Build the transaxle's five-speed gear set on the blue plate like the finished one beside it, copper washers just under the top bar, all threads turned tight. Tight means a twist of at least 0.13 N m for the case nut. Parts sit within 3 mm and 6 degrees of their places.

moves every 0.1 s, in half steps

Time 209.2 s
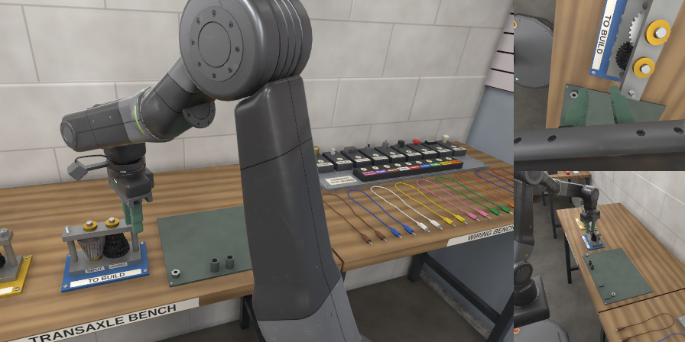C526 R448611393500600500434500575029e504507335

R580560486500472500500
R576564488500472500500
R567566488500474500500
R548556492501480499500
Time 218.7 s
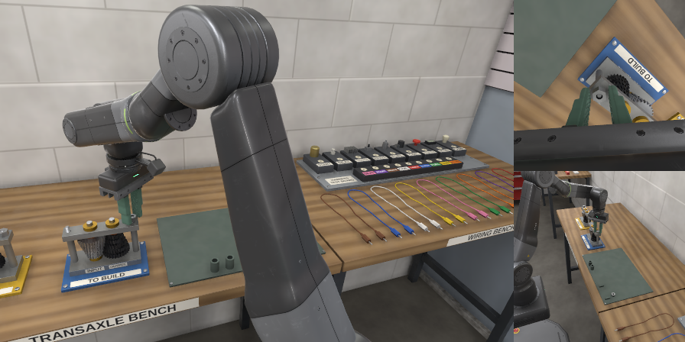C526 R440613405500600500462500408026e495513343

hold
R501500499500492500500
R501500499500452500500
R501498499500408500500
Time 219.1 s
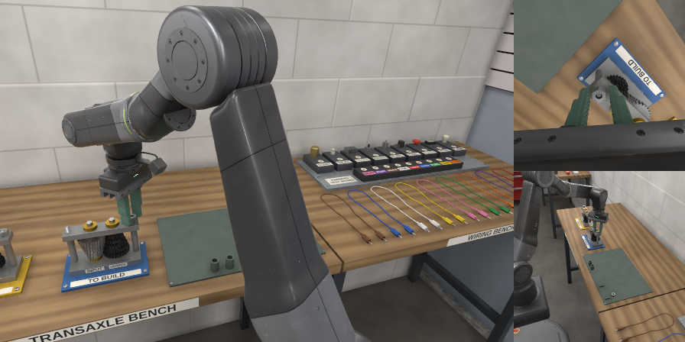C526 R440613405500600500476500403026e495513343

R503498500500386500500
R503498500500382500500
R503498500500382500500
R501498499500382503500
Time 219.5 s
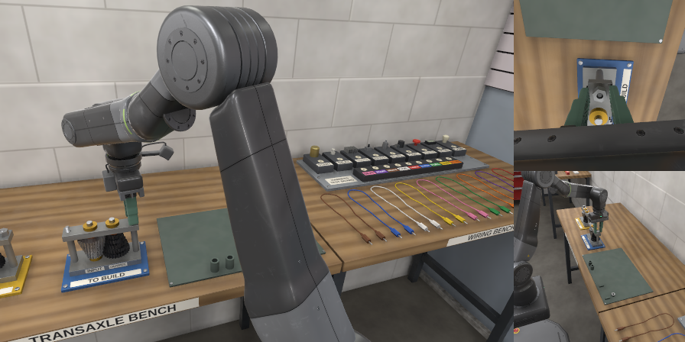C526 R440613405501600500557500418026e495513343

R503498497499384501500
R504498498500384500500
R501498499500382500500
R501498499500382500500
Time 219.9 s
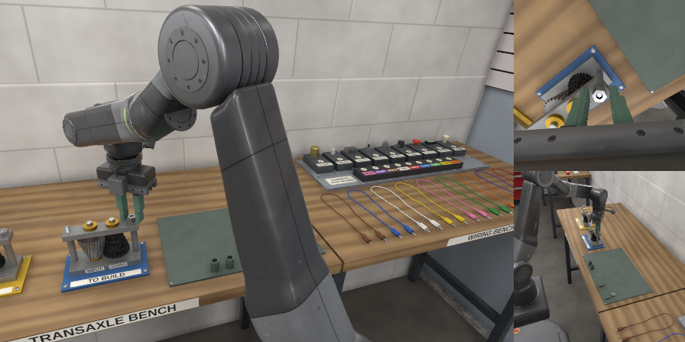C526 R440613405500600500600500491026e495513343

R501498499500382500500
R503498500500382500500
R503498500500384500500
R503500497501384501500
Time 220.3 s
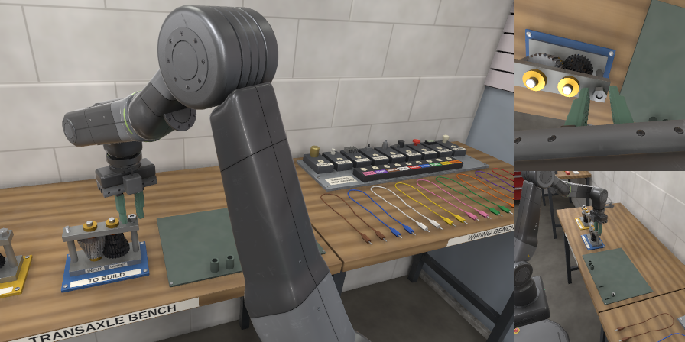C526 R440613405500600500571500571026e495513343

R503500497501382501500
R501498499500382500500
R503498500500382500500
R503498500500384500500
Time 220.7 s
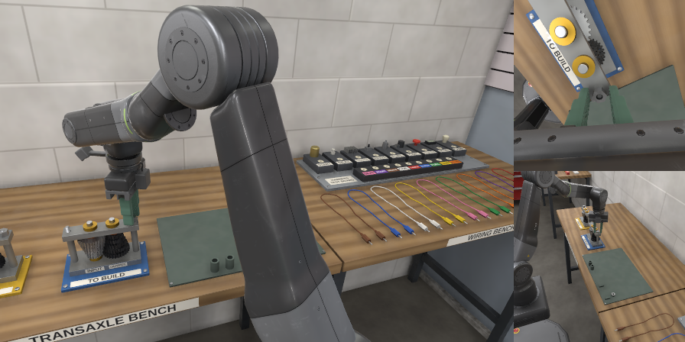C526 R440613405500600500491500600026e495513343

R501498499500384500500
R501498499500382500500
R503498497500382500500
R504498498501382501500
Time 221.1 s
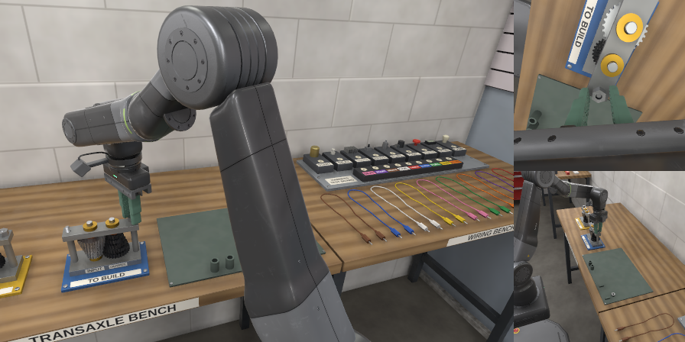C526 R440613405500600499418500557026e495513343

R503498500501382501500
R503498500500392500500
R501498499500432500500
R501498499500474500474
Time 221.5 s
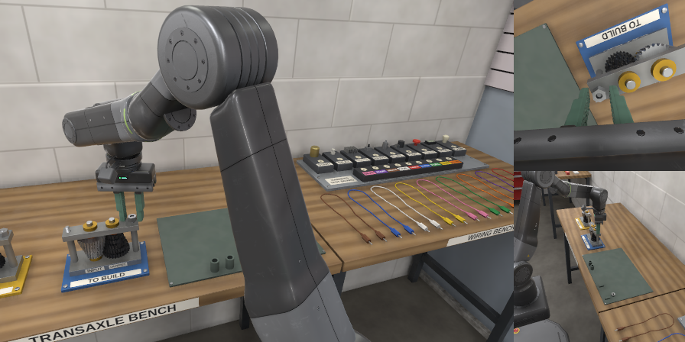C526 R440613405500600500401500489026e495513343

hold
hold
hold
hold
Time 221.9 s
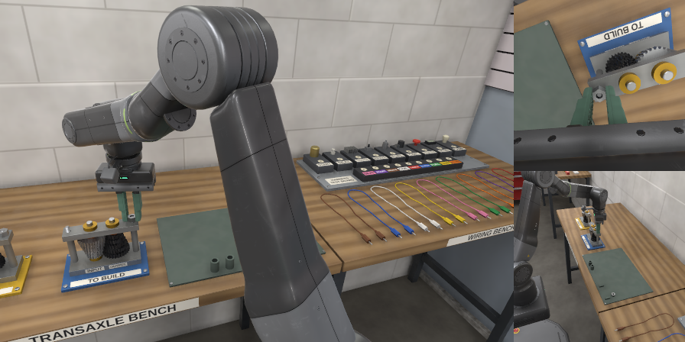C526 R440613405500600500401500487016e495513343

hold
R501500499501508501500
R501500499501548501500
R501500499500592500500
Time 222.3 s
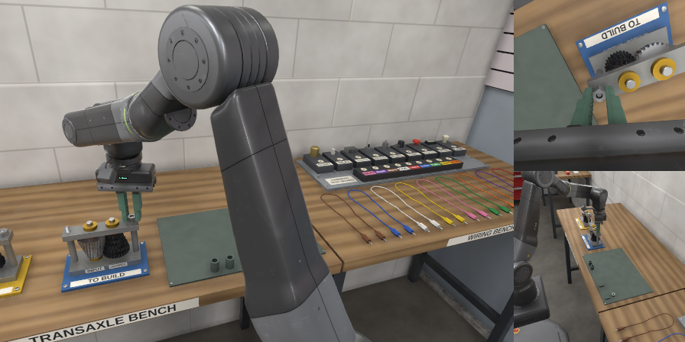C526 R440613405500600500400500501016e495513343

R501500499500614500500
R501500499500618500500
R501500499500618500500
R501500499500616500500
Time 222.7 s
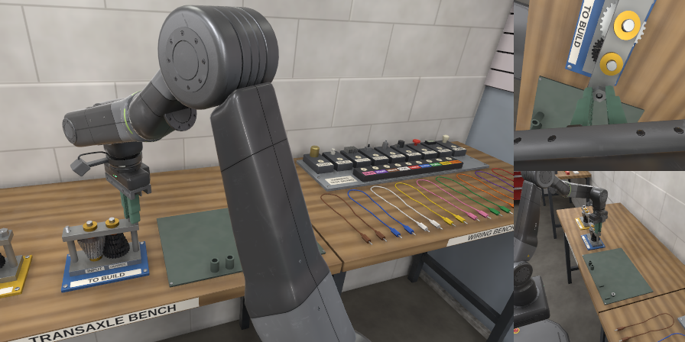C526 R440613405500600500436500577016e495513343

R501500499500616500500
R501500499500618500500
R501500499500618500500
R501500499500618500500
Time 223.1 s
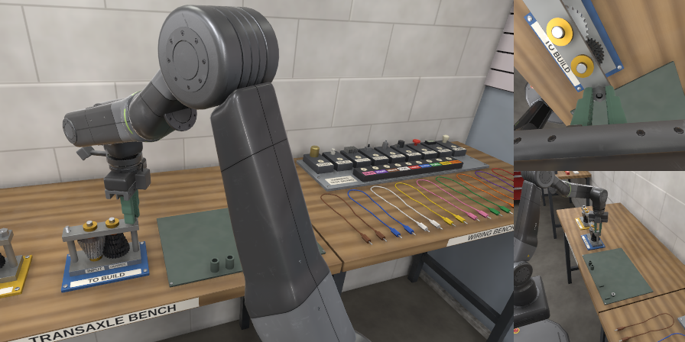C526 R440613405500600500517500599016e495513343

R501500499500618500500
R501500499500618500500
R501500499500616500500
R501500499500616500500
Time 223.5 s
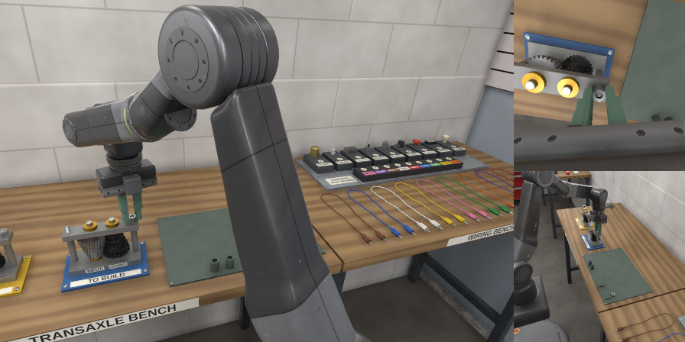C526 R440613405500600500586500550016e495513343

R501500499500618500500
R501500499500618500500
R501500499500618500500
R501500499500618500500
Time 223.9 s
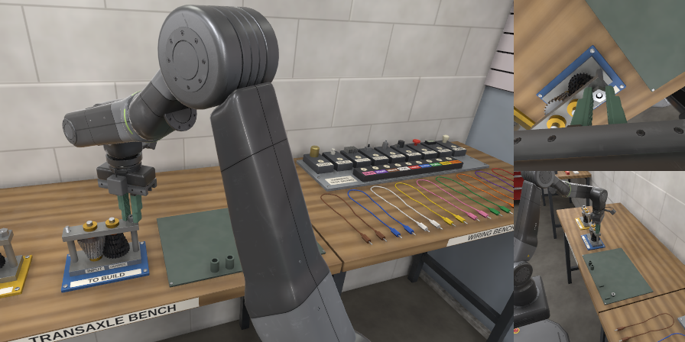C526 R440613405500600500594500466016e495513343

R501500499500618500500
R501500499500616500500
R501500499500616500500
R501500499500618500500
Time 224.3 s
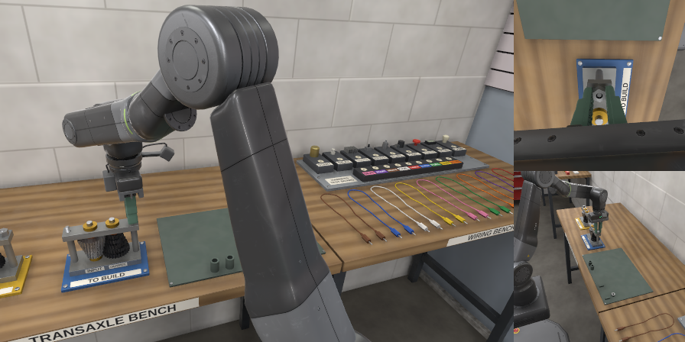C526 R440613405500600500535500406016e495513343

R501500499500618500500
R501500499500610500500
R501500499500570500500
hold
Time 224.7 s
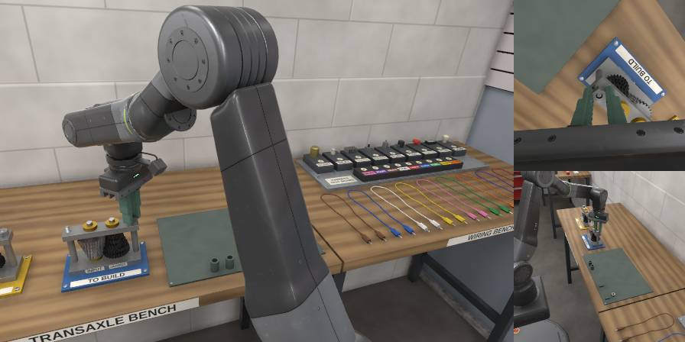C526 R440613405500600500463500407016e495513343

hold
hold
R501500499500500500510
hold
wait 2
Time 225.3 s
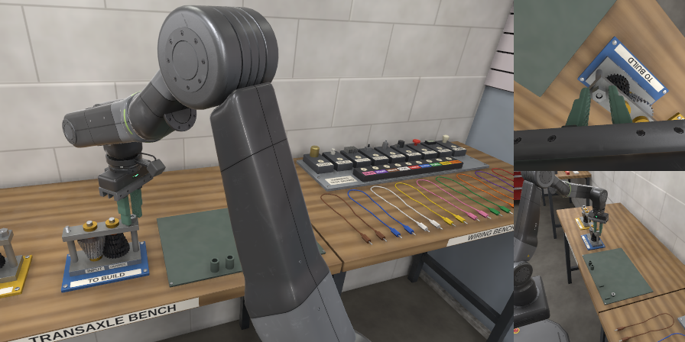C526 R440614405500600500462500408026e495513343

hold
hold
R504498498500474500500
R503498500500428500500
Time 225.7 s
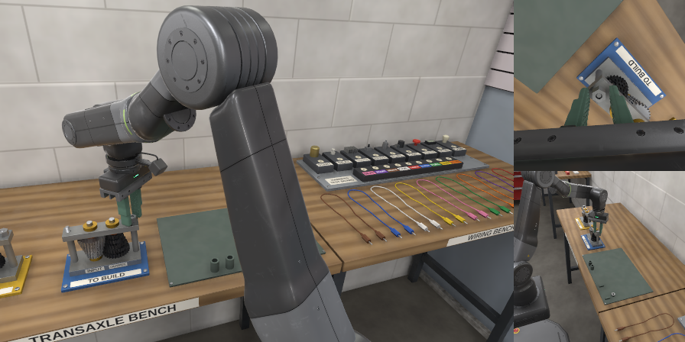C526 R440614405500600500476500403026e495513343

R503498500500394500500
R501498499500384500500
R503498497500384500500
R501498499500382500500
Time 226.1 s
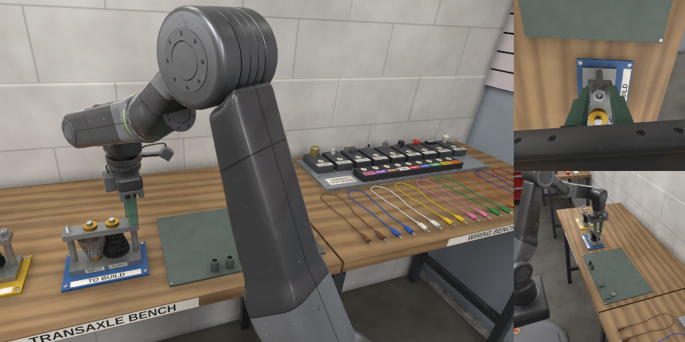C526 R440614405500600500557500418026e495513343

R503498500500382500500
R503498500500382500500
R501498499500384500500
R501498499500384500500
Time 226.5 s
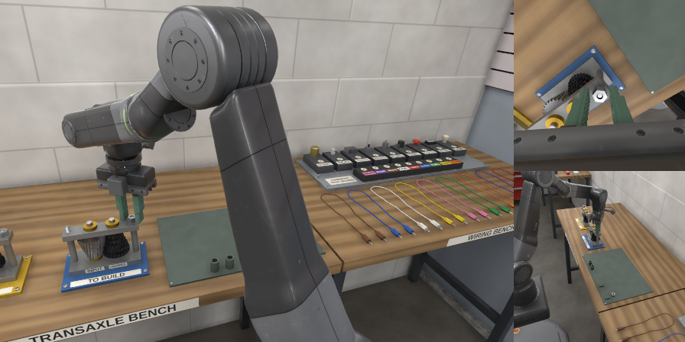C526 R440614405500600500600500491026e495513343

R503498497500382500500
R504498498500382500500
R503498500500382500500
R501498499500382500500
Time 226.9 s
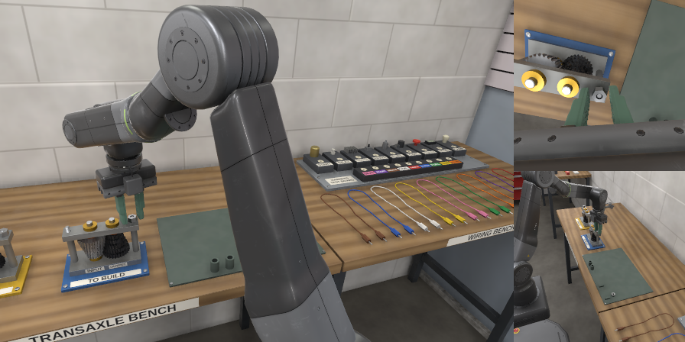C526 R440613405500600500571500571026e495513343

R501498499500384500500
R501498499500384500500
R503498500500382500500
R504498498500382500500
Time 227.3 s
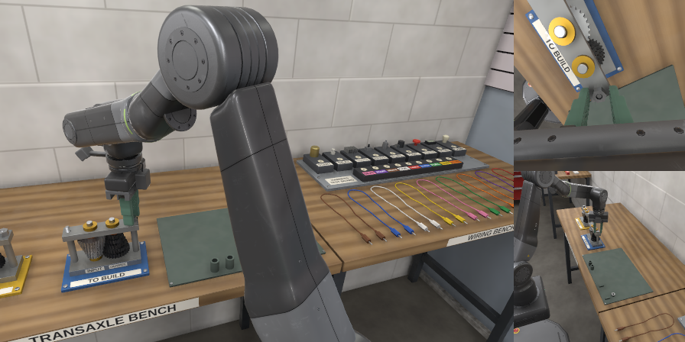C526 R440613405500600500491500600026e495513343

R503498497500382500500
R501500499500382500500
R501500499500384500500
R503498500500384500500
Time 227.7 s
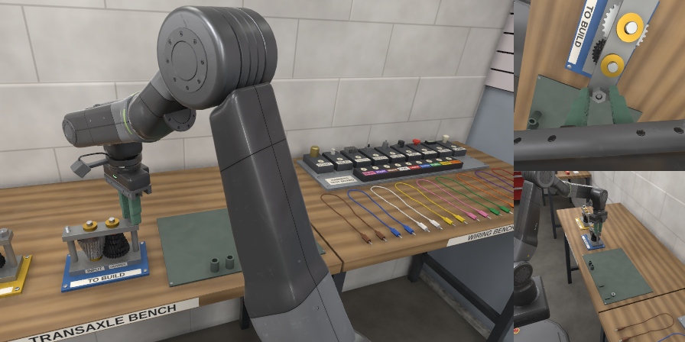C526 R440614405500600500418500558026e495513343

R503498500501382501500
R501498499501382501500
R503498497500408500500
R503498497500456500500
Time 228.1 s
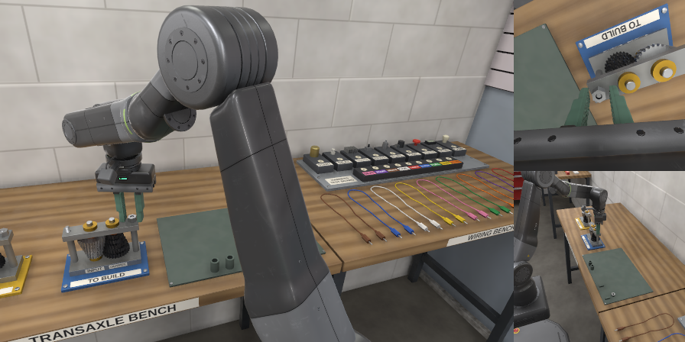C526 R440613405500600500401500488026e495513343

R503498500500488500474
hold
hold
hold
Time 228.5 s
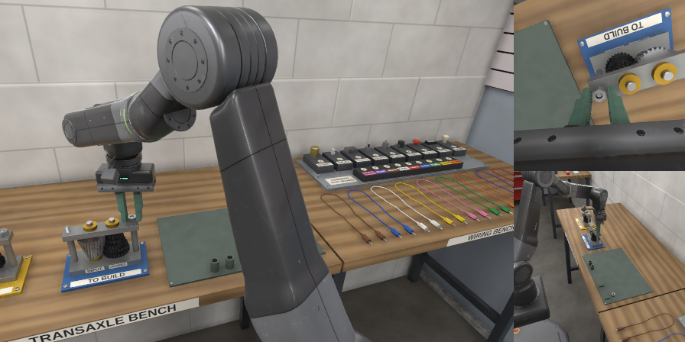C526 R440613405500600500401500486017e495513343

hold
hold
R501500499500526500500
R501500499500574500500
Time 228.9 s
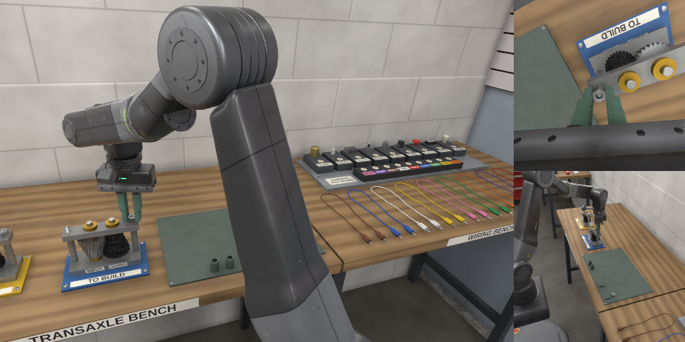C526 R440613405500600500400500501016e495513343

R501500499500606500500
R501500499500616500500
R501500499500616500500
R501500499500618500500
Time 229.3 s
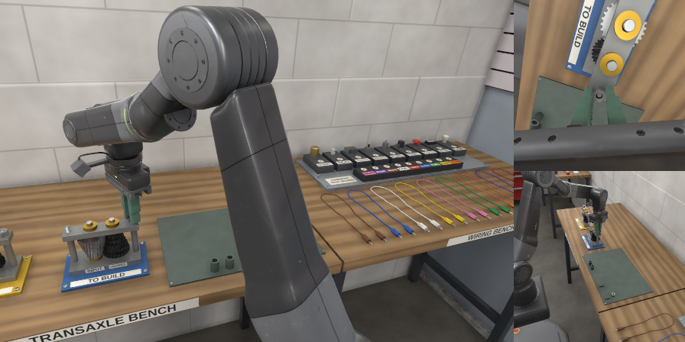C526 R440613405500600500435500576016e495513343

R501500499500618500500
R501500499500618500500
R501500499500618500500
R501500499500616500500
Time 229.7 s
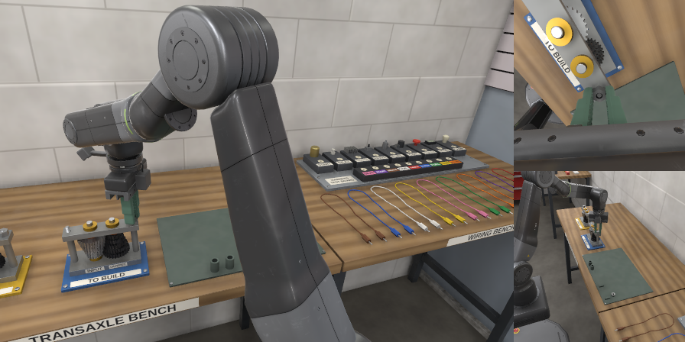C526 R440614405500600500517500599016e495513343

R501500499500616500500
R501500499500618500500
R501500499500618500500
R500500500500618500500
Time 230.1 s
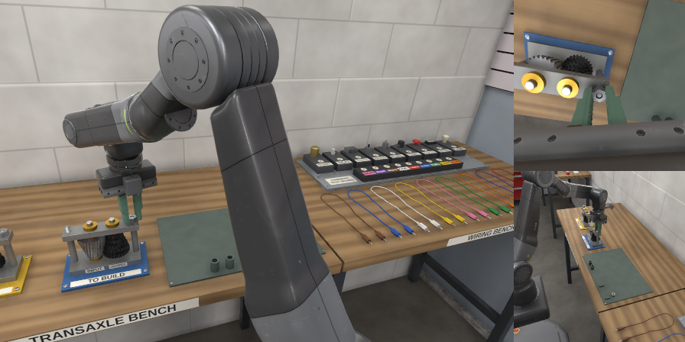C526 R440614405500600500586500550016e495513343

R500500500500618500500
R501500499500618500500
R501500499500616500500
R501500499500616500500
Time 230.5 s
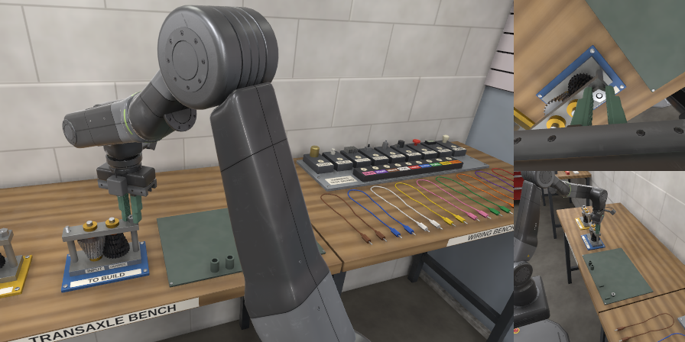C526 R440614405500600500594500467016e495513343

R501500499500618500500
R501500499500618500500
R501500499500618500500
R501500499500618500500
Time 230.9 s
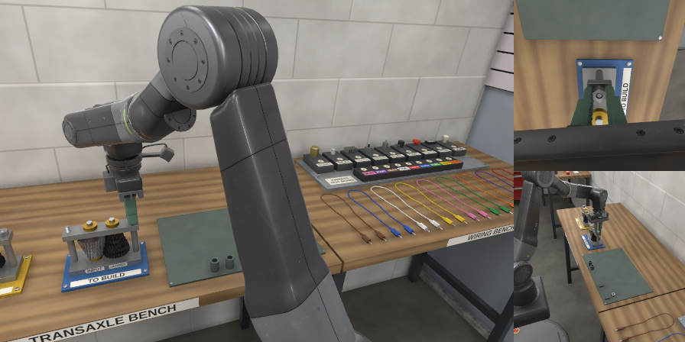C526 R440614405500600500534500406016e495513343

R501500499500618500500
R501500499500616500500
R501500499500590500500
R501500499500546500500
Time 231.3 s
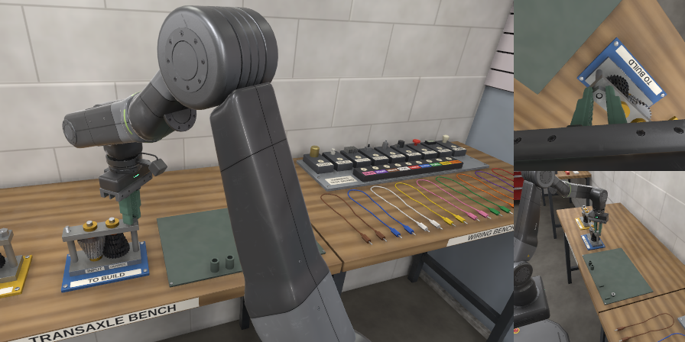C526 R440614405500600500464500407016e495513343

hold
hold
R501498499500500500510
hold
hold
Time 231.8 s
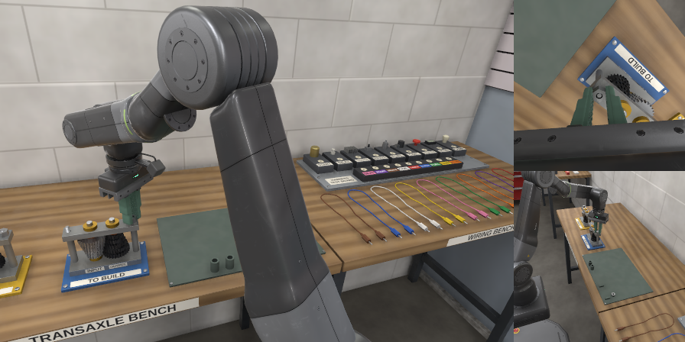C526 R440614405500600500461500408016e495513343

hold
R503500500500490500500
R504500498500450500500
R504498498500408500500
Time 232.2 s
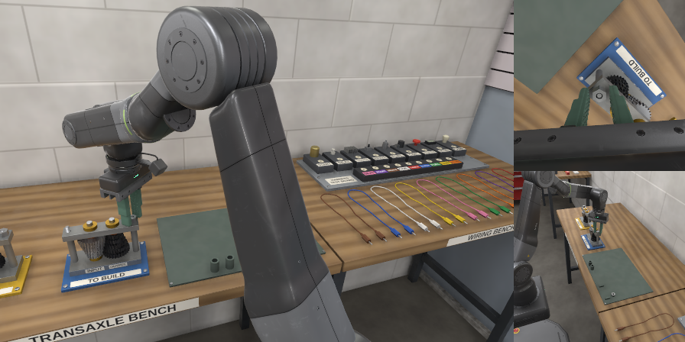C526 R440614405500600500476500403026e495513343

R501496499500388500500
R501498499500384500500
R501500499500382500500
R501498499500382500500
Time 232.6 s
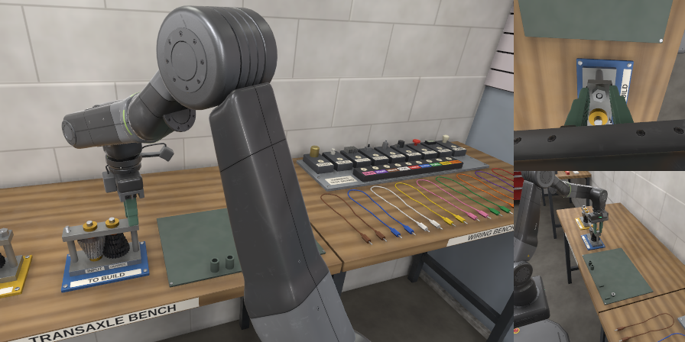C526 R440614405500600500557500418026e495513343

R503498500500382500500
R503498500500384500500
R504498498500384500500
R503498497499382501500
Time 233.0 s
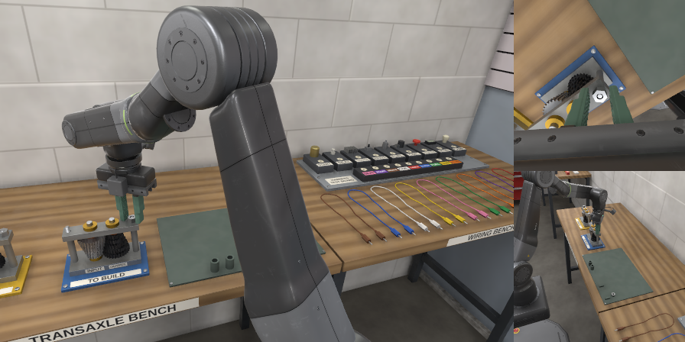C526 R440614405500600500600500491026e495513343

R501498499500382500500
R501498499500382500500
R501498499500382500500
R503498500500384500500
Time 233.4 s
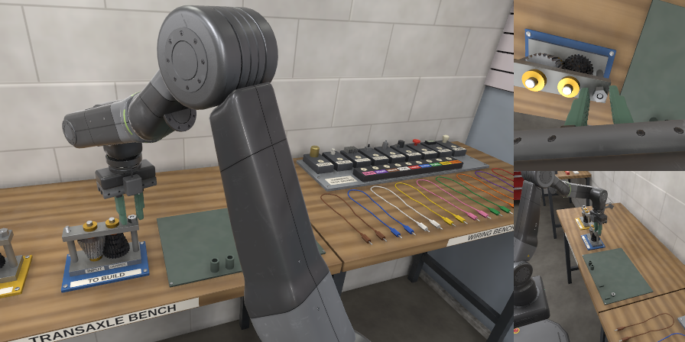C526 R440614405500600500571500571026e495513343

R503498500500384500500
R503500497500382500500
R503500497500382500500
R501498499500382500500
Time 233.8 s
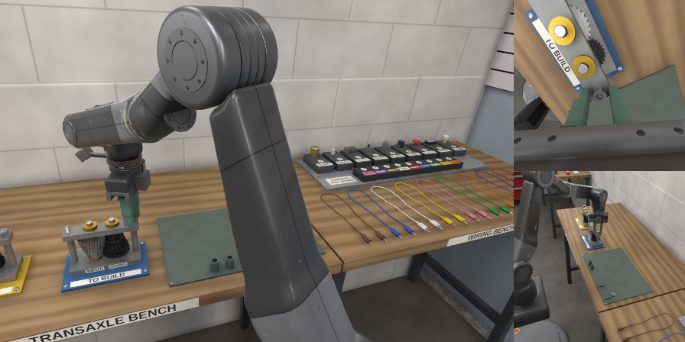C526 R440614405500600500491500600026e495513343

R503498500500384500500
R503498500500384500500
R501498499501382501500
R501498499501382501500
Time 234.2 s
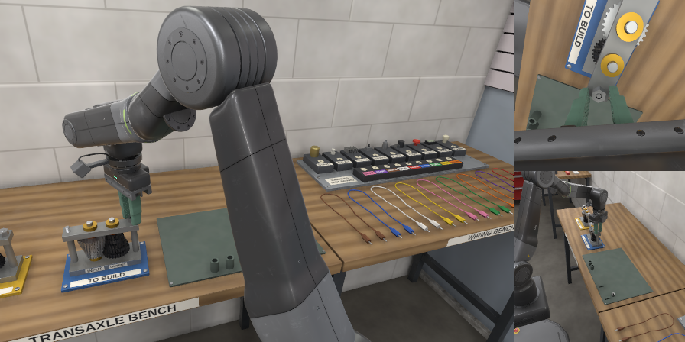C526 R440614405500600500418500557026e495513343

R503498497500382500500
R504498498500390500500
R503498500500432500500
R501498499500476500474
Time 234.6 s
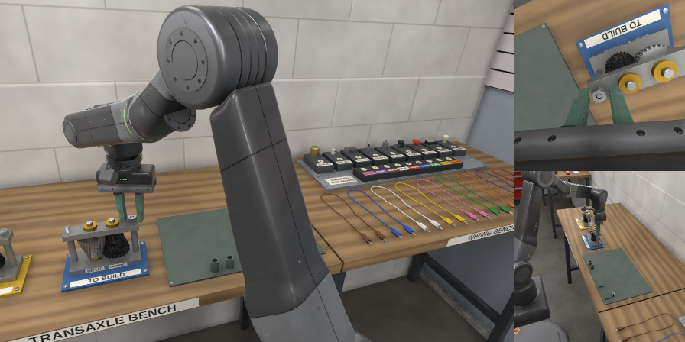C526 R440614405500600500401500489026e495513343

hold
hold
hold
hold
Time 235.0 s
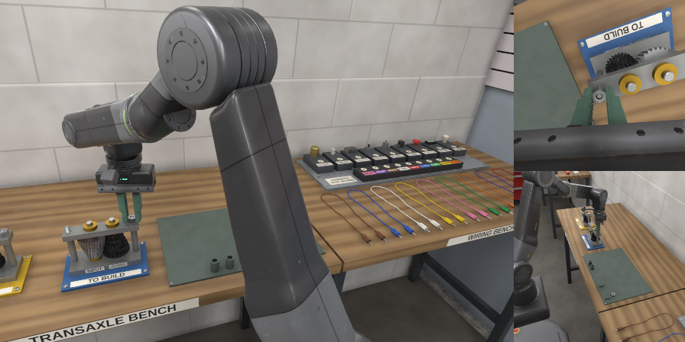C526 R440614405501600500401500487016e495513343

hold
R501498499501508501500
R501498499501548501500
R501498499500592500500
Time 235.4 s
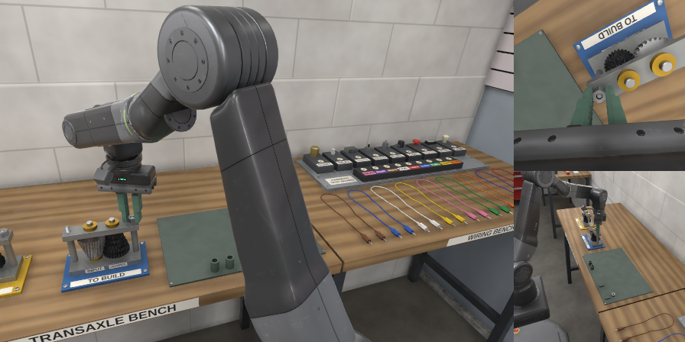C526 R440614405500600500401500511016e495513343

R501498499500612500500
R501498499500616500500
R501498499500618500500
R501498499500618500500
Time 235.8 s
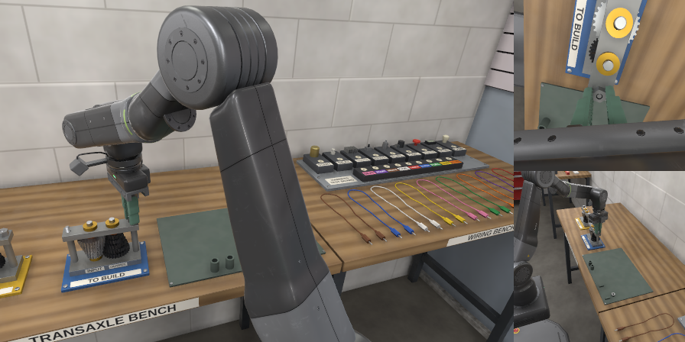C526 R440614405500600500435500576016e495513343

R501498499500618500500
R501498499500616500500
R501498499501616501500
R501498499501618501500
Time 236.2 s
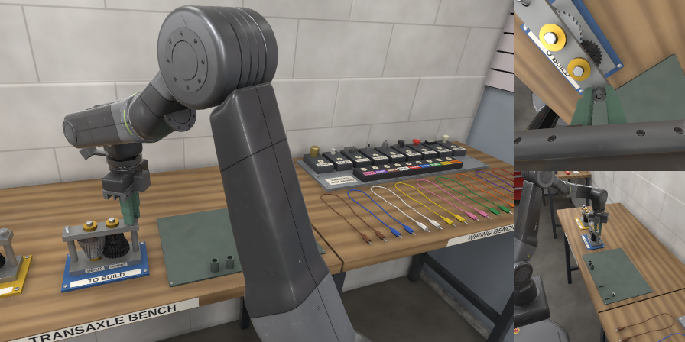C526 R440614405500600500527500596016e495513343

R501498499500618500500
R501498499500618500500
R501498499500618500500
R501498499500618500500
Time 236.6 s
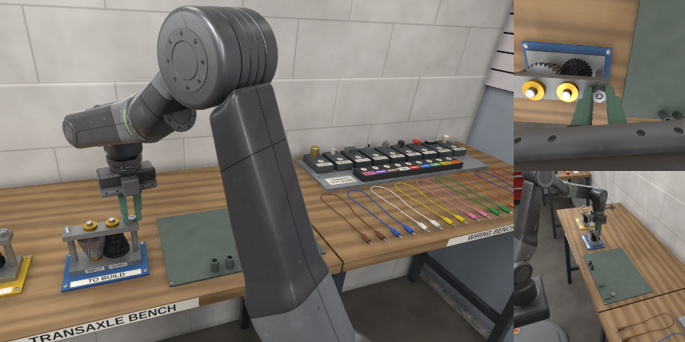C526 R440614405500600500591500540016e495513343

R501498499500616500500
R501498499500616500500
R501498499500618500500
R501498499501618501500
